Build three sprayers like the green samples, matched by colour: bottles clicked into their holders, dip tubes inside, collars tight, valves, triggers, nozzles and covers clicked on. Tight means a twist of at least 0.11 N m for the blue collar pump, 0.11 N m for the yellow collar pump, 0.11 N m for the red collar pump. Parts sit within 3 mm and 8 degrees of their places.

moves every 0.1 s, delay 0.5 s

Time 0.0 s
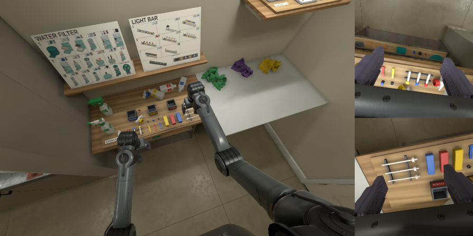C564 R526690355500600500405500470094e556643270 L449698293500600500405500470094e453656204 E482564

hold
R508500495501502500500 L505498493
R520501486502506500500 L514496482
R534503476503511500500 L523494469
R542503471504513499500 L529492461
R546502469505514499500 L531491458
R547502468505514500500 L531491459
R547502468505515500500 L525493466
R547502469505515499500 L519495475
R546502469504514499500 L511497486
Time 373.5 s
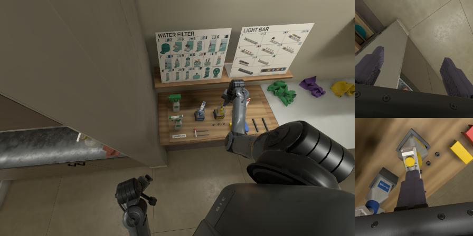C564 R586707380500600500583500444000e567647291 L456687245500600500436500423094e485651161 E450565

hold
hold
R500489498500503499529
R500478495500507497500
R499478488501520491500
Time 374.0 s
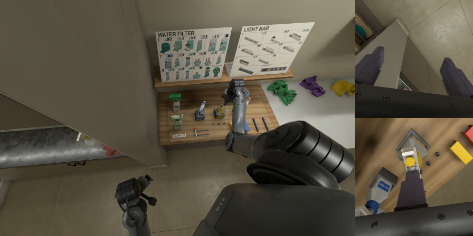C565 R586706380500600500583500445000e568647292 L455687245500600500436500423094e485651161 E450565

R496486478501534485500
R488494468503541484500e537502468
R481500464507543486500e540498471
R473509460510545489500
R467516459511546491500
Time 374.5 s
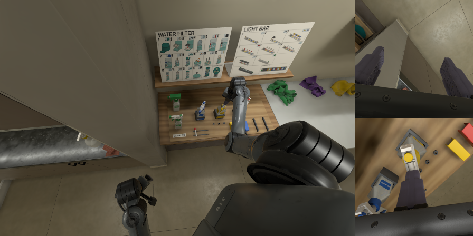C565 R587700378504600500578497437003e569648288 L455687245500600500436500423094e485651161 E450565

R462524462512544495500
R460531467513543498500
R459537472513542502500
R458541478512541504500
R458544486511540507500
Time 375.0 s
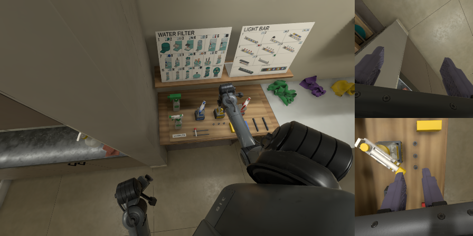C565 R577699359529596498507495400029e588647274 L456687245500600500436500423094e485651161 E450565

R460547495511540510500
R463548503509539512500
R466547509507536513500
R473538511504528512500
R482526510502520510500
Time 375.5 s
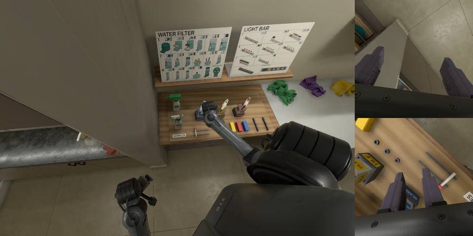C565 R555719344526596497433516427029e579650270 L456687245500600500436500423094e485651161 E450565

R493513507502510505500
R498504502
hold
R501500501500500500500
R500500501
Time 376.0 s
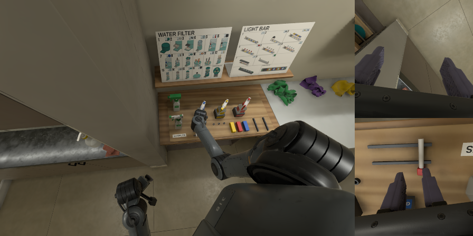C565 R537742346503600499401503484029e544650269 L455687245500600500436500423094e485651161 E450565

R500501500
R500508500
R500515501500501500500
R500515501
R500513501
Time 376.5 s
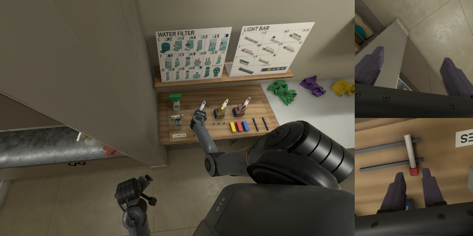C565 R536744348500600500400500490029e543649269 L455687245500600500436500423094e485651161 E450565

R500511500
R500509500
R499505500
hold
R500500500
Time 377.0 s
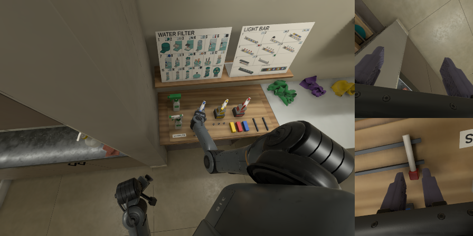C565 R536750348500600500400500491029e542649273 L455687245500600500436500423094e485651161 E450565

R501500500500500500471
hold
R500500500
hold
hold
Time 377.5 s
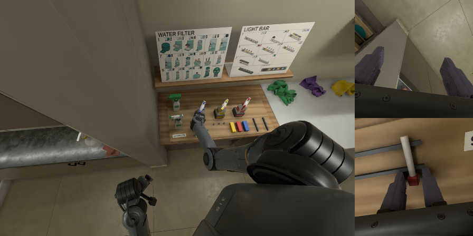C565 R535753348500600500400500491029e542649274 L455687245500600500436500423094e485651161 E450565

hold
hold
hold
R501490500
R504479499500499499500
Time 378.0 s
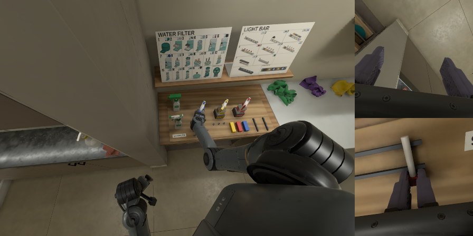C565 R536753348500600500400500491015e542649274 L456687245500600500436500423094e485651161 E450565

R515475498500495496500
R528476495500490493500
R540473495499481490500
R547469495498472489500
R549465495496468490500
R548463496494468491500
R547462499493468492500
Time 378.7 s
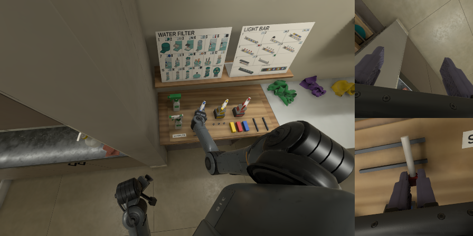C565 R540744347504600500401504486015e548650268 L455687245500600500436500423094e485651161 E450565

R546462501493467493500
R546462503492467495500
R545463505491467496500
R545464509490466498500
R546467512490464499500
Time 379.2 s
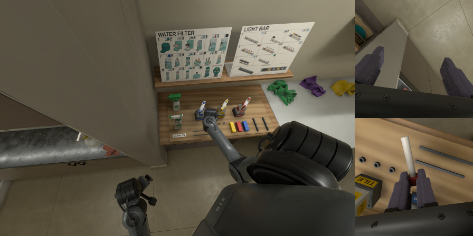C565 R565726345522598502424518437015e579650262 L456687245500600500436500423094e485651161 E450565

R545471517490462501500
R545475522489460503500
R545484528490459506500
R542493533491458509500
R537504536493459511500
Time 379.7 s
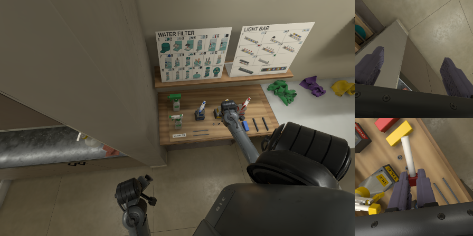C565 R590705348527596502479508403015e586647258 L456687245500600500436500423094e485651161 E450565

R531512538495463511500
R522514531497472509500
R514511522499482507500
R506507511500491504500
R502502504
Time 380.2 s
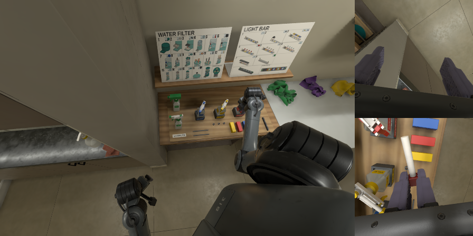C565 R613697362514599501554494416015e575649281 L455687245500600500436500423094e485651161 E450565

hold
hold
R500505500
R500510500
R500511500
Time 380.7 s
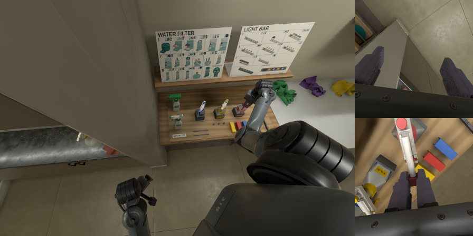C565 R622702375499600500582500442015e580644297 L456687245500600500436500423094e485651161 E450565

R500510500
R501506501
R502503502
R501501502
R500501501
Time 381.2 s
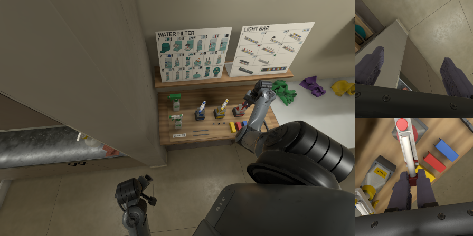C565 R622705375500600500581500442015e581643296 L455687245500600500436500423094e485651161 E450565

hold
hold
hold
hold
hold
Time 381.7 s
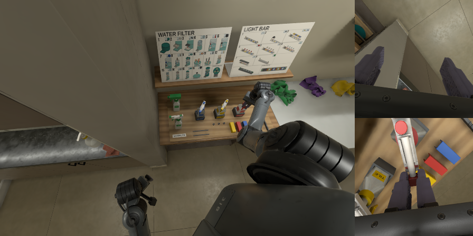C565 R622708375500600500581500442015e582643297 L455687245500600500436500423094e485651161 E450565

hold
hold
R500499501500500500510
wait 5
R500501499
hold
hold
hold
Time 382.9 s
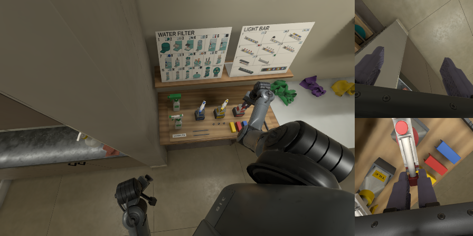C565 R622708375500600500581500442025e582643297 L456687245500600500436500423094e485651161 E450565

R501492502500500500475
R503485504
R508488511
R512496517
R513499519
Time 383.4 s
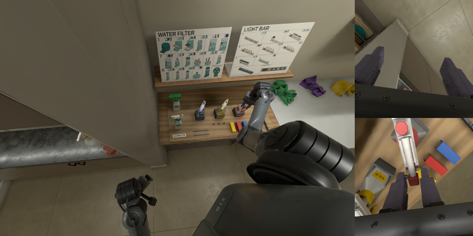C565 R622708375500600500581500442025e582643297 L455687245500600500436500423094e485651161 E450565

R511499517
R506500509
R502500503
R500503500
R501504500
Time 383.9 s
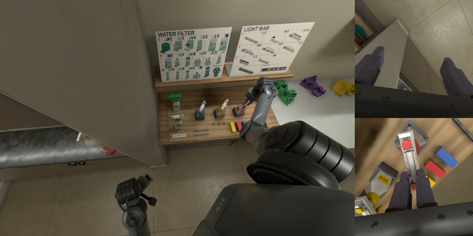C565 R627704382500600500581500442000e586638304 L456687245500600500436500423094e485651161 E450565

R501504500
R500504500
R499503500
hold
hold
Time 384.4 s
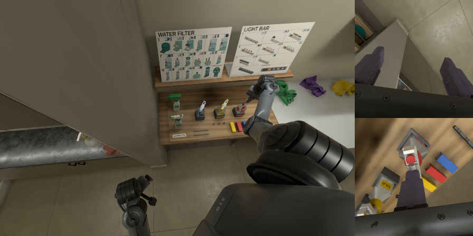C565 R629704384500600500581500442000e589636306 L456687245500600500436500423094e485651161 E450565

hold
R499505498
R498511496499500500500
R496515494
R495518493498500501500
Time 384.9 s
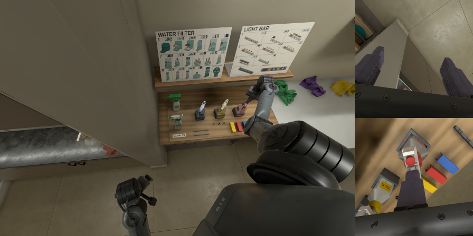C565 R629706384500600500581500442000e589636306 L455687245500600500436500423094e485651161 E450565

R495519492
hold
hold
R496514494499500501500
R497509496500500501500
R499504498
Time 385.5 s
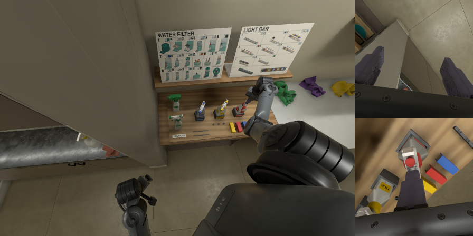C565 R629706384500600499581499442000e589636306 L456687245500600500436500423094e485651161 E450565

R500500499500500500500
R500499500
hold
hold
R500488498500502500540
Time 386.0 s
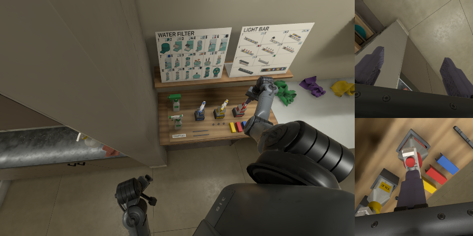C565 R629706384500600500581500442000e589636306 L456687245500600500436500423094e485651161 E450565

R499477492500507499540
R497478478501522498540
R494486463502536498540
R492496457502545498540
R491505460502549498540
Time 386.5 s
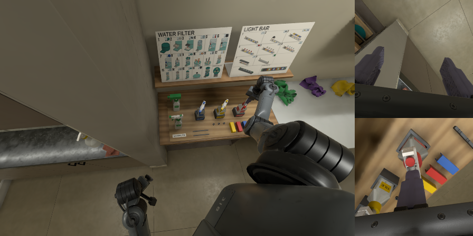C565 R629705384500600500581500441000e589637305 L455687245500600500436500423094e485651161 E450565

R490516466502550499540
R488526471502549500540
R488534476502549501500
R487540481502549501500
R487546485502549501500
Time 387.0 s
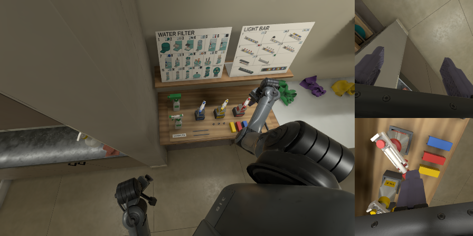C565 R626697369504600502536500407000e577647288 L455687245500600500436500423094e485651161 E450565

R487549489502548502500e481501506
R487551493501548503500e479498520
R487550496500546503500e482495528
R490541498500537502500
R493529499500527502500
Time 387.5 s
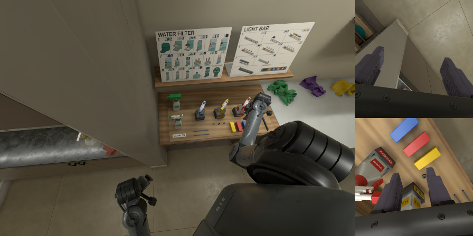C565 R620714355505600501445504416042e570650277 L456687245500600500436500423094e485651161 E450565

R497515500500514501500
R499505500500504500500
hold
hold
R501511501500500500500
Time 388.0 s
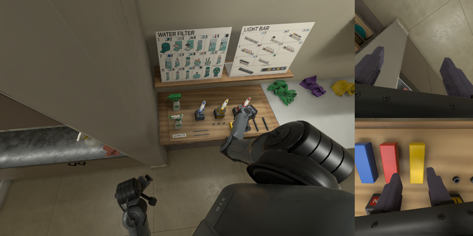C565 R613740352501600500402501482042e562648290 L455687245500600500436500423094e485651161 E450565

R501522501
R500522500
R500516500
R500509500
hold
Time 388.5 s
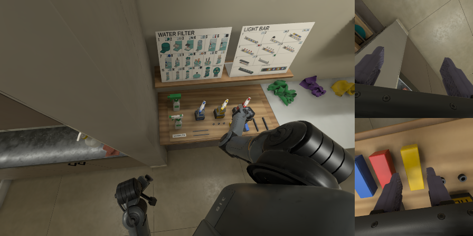C565 R613743352500600500400500490042e562648292 L455687245500600500436500423094e485651161 E450565

hold
R499500500500500500460
R499500500499500500460
R500500500500500500460
hold
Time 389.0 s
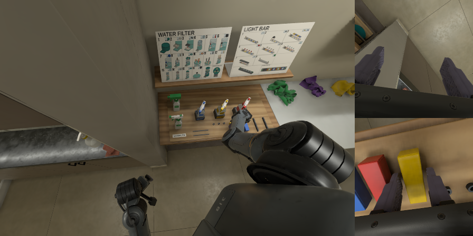C565 R613752352500600500400500491042e566646295 L456687245500600500436500423094e485651161 E450565

R500500499500500500471
hold
hold
hold
hold
hold
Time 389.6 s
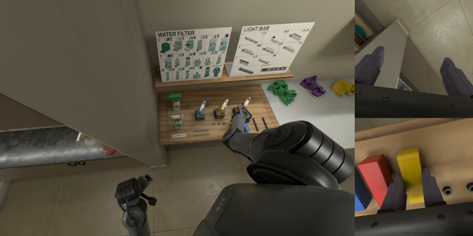C565 R613752352500600500400500491028e566646295 L456687245500600500436500423094e485651161 E450565

hold
R500490500
R500478500500498499500
R499470498500490498500
R497464497499479497500
R495456498499467496500
R491449502498458496500
R488447507497454496500
R486450514497453497500
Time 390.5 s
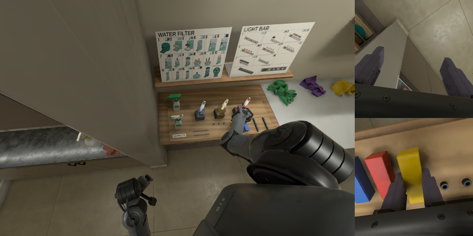C565 R613743351502600500401502484028e562648289 L455687245500600500436500423094e485651161 E450565

R484454519496453498500
R484458523496454498500
R483463526495454499500
R482469528495453501500
R481475530496454502500
